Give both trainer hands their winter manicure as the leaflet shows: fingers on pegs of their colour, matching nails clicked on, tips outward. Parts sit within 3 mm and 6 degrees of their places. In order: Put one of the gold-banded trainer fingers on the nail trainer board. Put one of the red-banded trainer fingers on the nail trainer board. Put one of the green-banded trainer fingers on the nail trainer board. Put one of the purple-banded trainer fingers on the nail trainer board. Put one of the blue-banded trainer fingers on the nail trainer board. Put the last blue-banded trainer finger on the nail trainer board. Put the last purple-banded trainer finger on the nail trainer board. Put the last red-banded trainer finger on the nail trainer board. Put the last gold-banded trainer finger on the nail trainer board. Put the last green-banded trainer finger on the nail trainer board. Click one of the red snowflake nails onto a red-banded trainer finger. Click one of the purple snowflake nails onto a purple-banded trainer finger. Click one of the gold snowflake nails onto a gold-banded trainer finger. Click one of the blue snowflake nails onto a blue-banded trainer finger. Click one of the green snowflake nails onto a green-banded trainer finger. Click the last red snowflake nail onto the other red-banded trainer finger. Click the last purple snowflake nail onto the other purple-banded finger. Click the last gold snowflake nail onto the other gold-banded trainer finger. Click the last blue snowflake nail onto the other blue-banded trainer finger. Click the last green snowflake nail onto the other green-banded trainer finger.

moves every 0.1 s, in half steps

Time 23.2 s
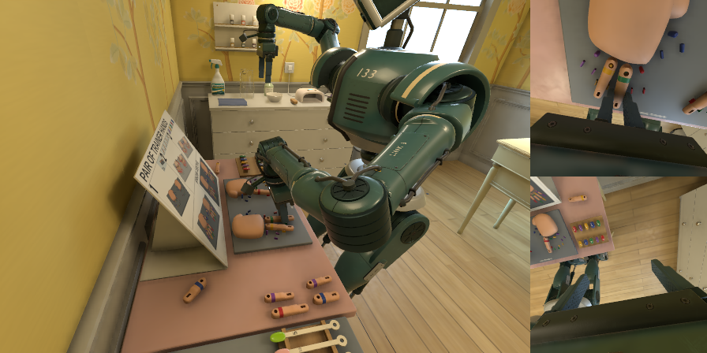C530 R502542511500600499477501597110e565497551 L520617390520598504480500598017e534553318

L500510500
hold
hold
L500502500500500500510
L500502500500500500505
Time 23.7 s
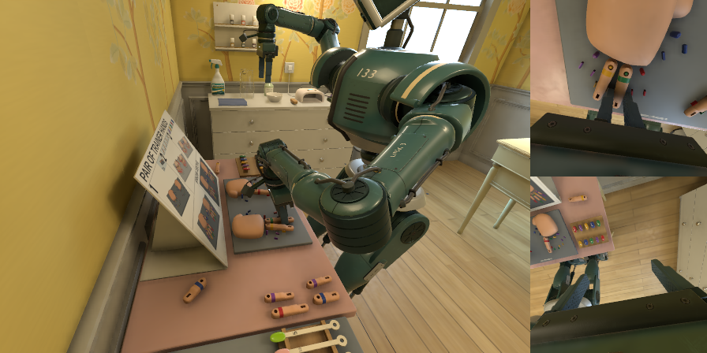C530 R502542511500600499477501597110e565497551 L520618391520598504480500598019e534553318

hold
hold
L499490498
L501468497
L510450478499496503500
L526446442497494508500
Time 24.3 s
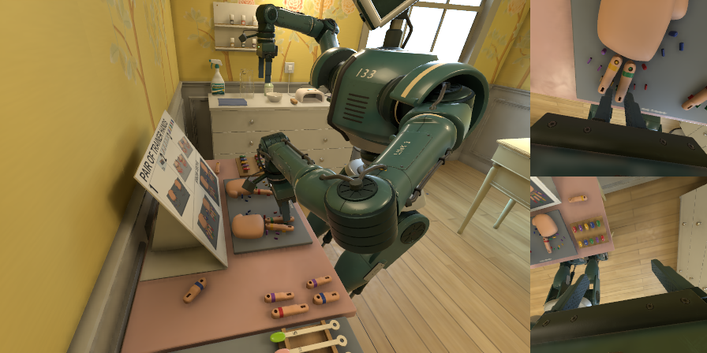C530 R502542511500600499477501597110e565497551 L521611387518598504479500598022e535551315

L537464408497492512503
L542486393497490512500
L546498389497488512500
L548502388497488512500
L546506389497488512500
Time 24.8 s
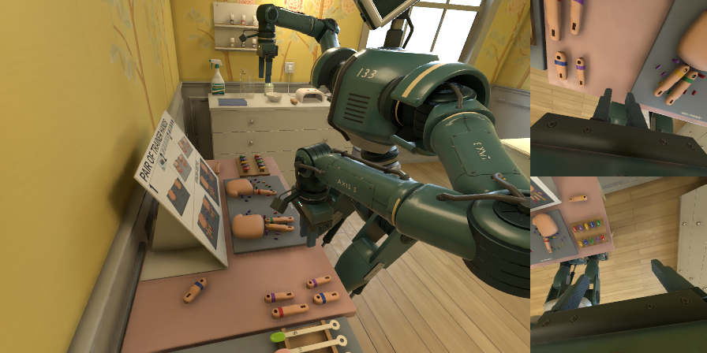C530 R502542511500600499477501597110e565497551 L531608361507600503470499595025e566542295

L543512392494490511500
L534524416495492509500
L521538453498494505500
L506536480
hold
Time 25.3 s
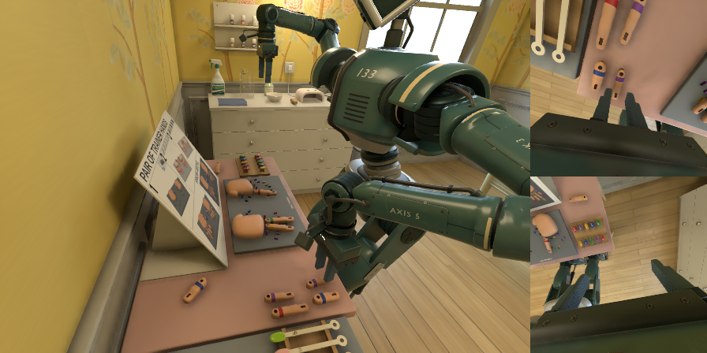C530 R502542511500600499477501597110e565497551 L538616343500600501464499593025e590537292

L500504500
hold
L500500500
L499504498
L501512497497500499500
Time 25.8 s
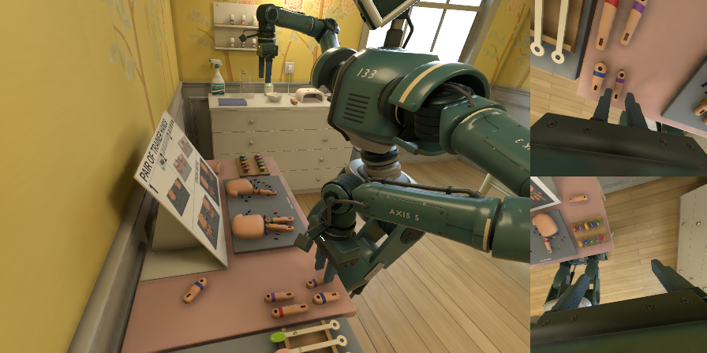C530 R502542511500600499477501597110e565497551 L538616342500600501464499593025e590537292

L503520497497498499500
L504522498
L502518499
L500510500
L500506500
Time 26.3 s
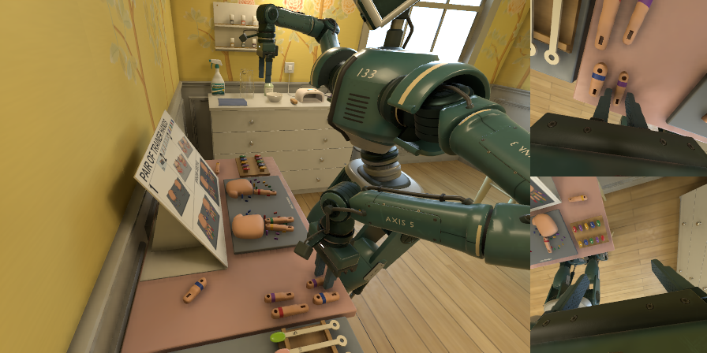C530 R502542511500600499477501597110e565497551 L539621342500600500463500593025e588539292

L500502500
hold
L499500498500500500475
hold
L500500500
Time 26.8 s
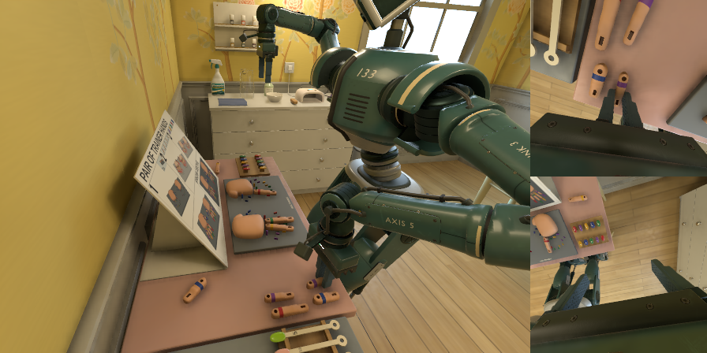C530 R502542511500600499477501597110e565497551 L539621342500600500463500593015e588539292

hold
hold
hold
L500478500
L498456505
L491442528500498500500
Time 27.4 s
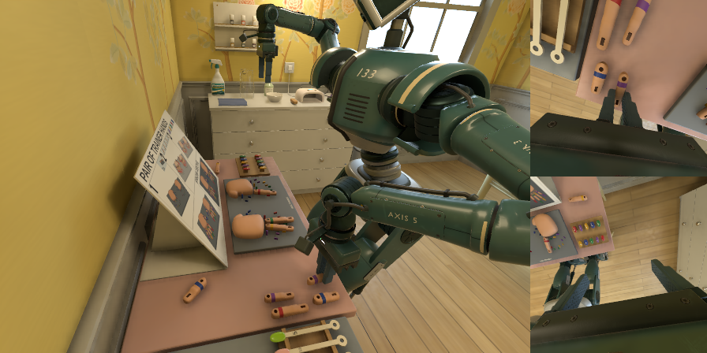C530 R502542511500600499477501597110e565497551 L539616342500600500463500593014e589538292

L481444555500496500500e444500501
L469464582500494500500
L461488599499492498500
L459500609499492498500
L457500609500492500500
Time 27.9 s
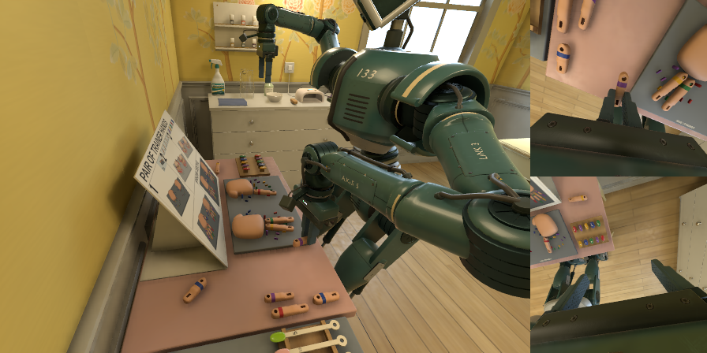C530 R502542511500600499477501597110e565498551 L530608365501600499458501591014e562544297

L457500609501490502500
L458500611501490502500e382530584
L458500611500490500500e393524593
L457500609500492500500e406518598
L458500611501492502500
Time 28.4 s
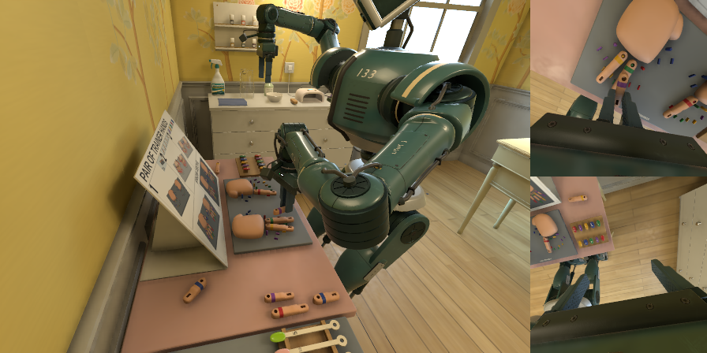C530 R502542511500600499477501597110e565497551 L521608392501600499450501587014e531552320

L458500611501490502500
L458500611503490501500
L456502610503492501500
L456500610501492502500
L457500609501490502500e469496611
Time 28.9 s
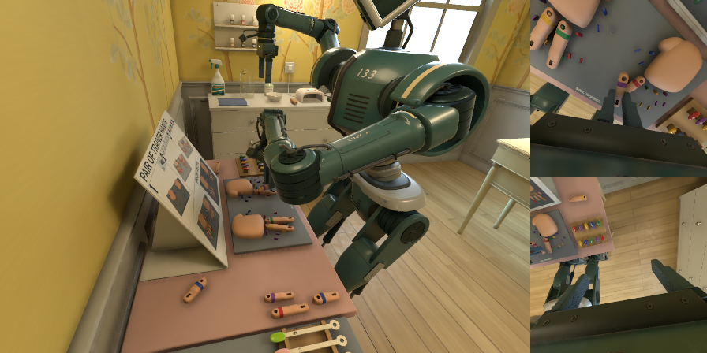C530 R502542511500600499477501597110e565498551 L508608425501600499442501582014e517555350

L459500609501490502500
L460504600501492502500
L470514570
L482524539503498501500
L491520513
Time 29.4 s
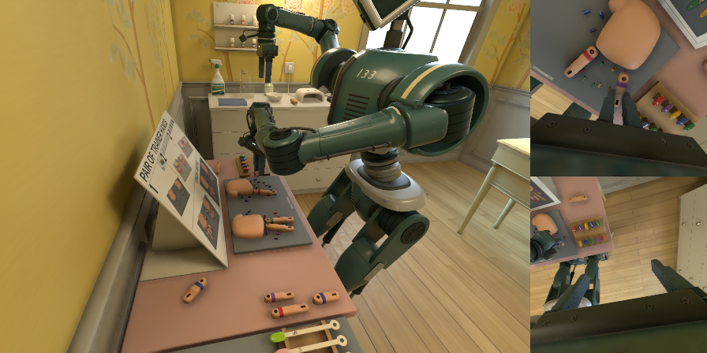C530 R502542511500600499477501597110e565498551 L501611447500600499437501578014e514555372

hold
hold
hold
L502504499
L502510499498500501500
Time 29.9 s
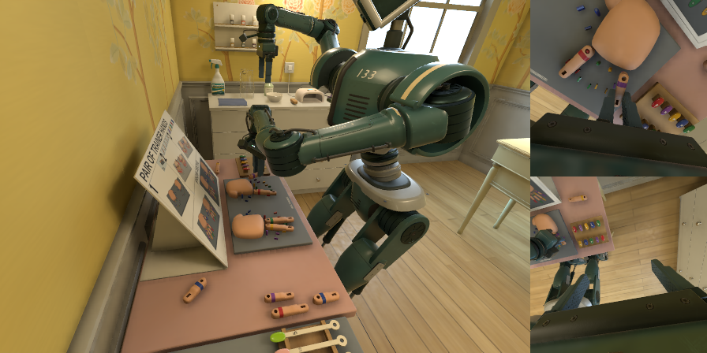C530 R502542511500600499477501597110e565498551 L500613447500600500437500578014e515556372

L502516499
L500518500
L499518498
L500516500
L500514500
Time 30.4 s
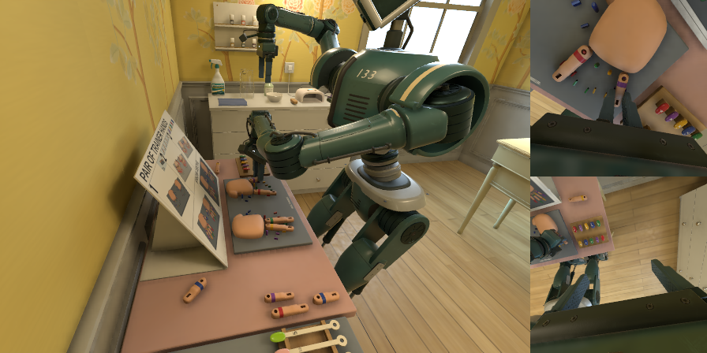C530 R502542511500600499477501597110e565498551 L500617447500600499437500578014e515558373

L500510500
hold
hold
L500504500500500500510
L500504500500500500505
hold
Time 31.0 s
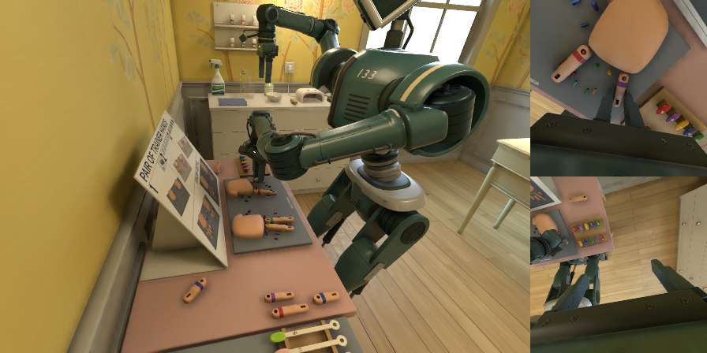C530 R502542511500600499477501597110e565498551 L501617447499600499437500578023e516558373

hold
L499500498
L499482498
L500460489500506500500
L496452458500526500500e489468457
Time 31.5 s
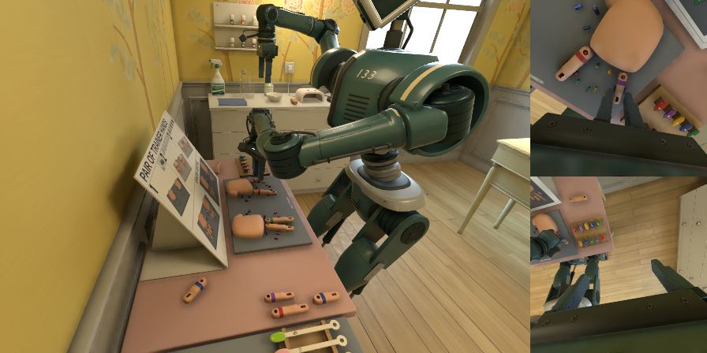C530 R502542511500600499477501597110e565498551 L500613446499600500439500579019e515557372

L492460420499548503511e491464423
L490476395499564503500e500470399
L490492381499572503500e512476387
L488500378499574503500e524476384
L488500378500574504500
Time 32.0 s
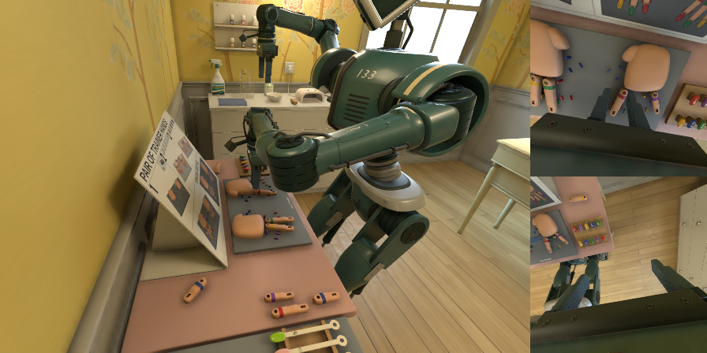C530 R502542511500600499477501597110e565498551 L498608422496600500485499599030e516549345

L489500380500574504500
L489500380500576504500
L489500380502576504500
L489500380502576504500e570472407
L489500380502576504500e571470419
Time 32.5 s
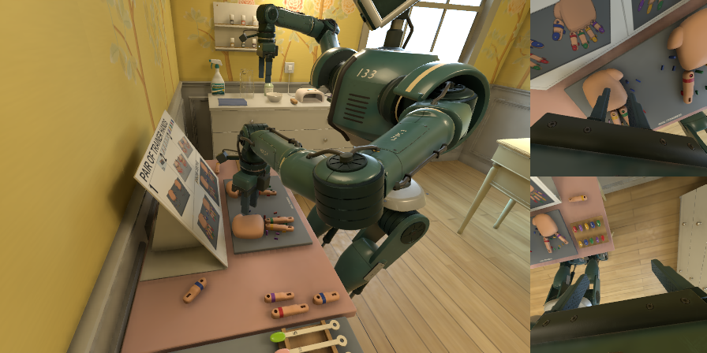C530 R502542511500600499477501597110e565498551 L494608386493600505558500582030e532543316

L488498382503576503500
L490498381503574503500
L489498380504576505500
L486500381503578503500
L477500385503580503500
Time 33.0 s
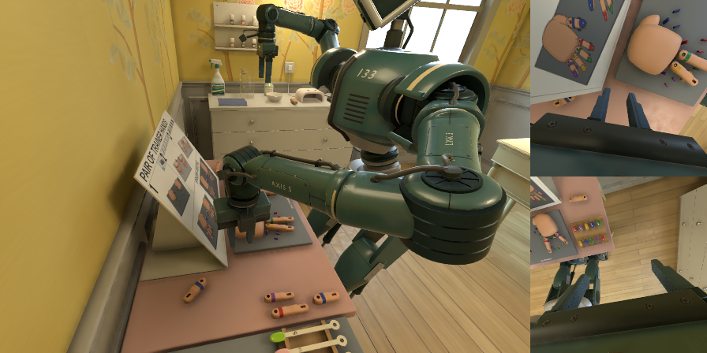C530 R502542511500600499477501597110e565498551 L491608354497599512597500525030e551539301

L456500397505584502500
L434500412504586500500e463494519
L414508436503582501500
L405514460503572501500
L433530482503548501500
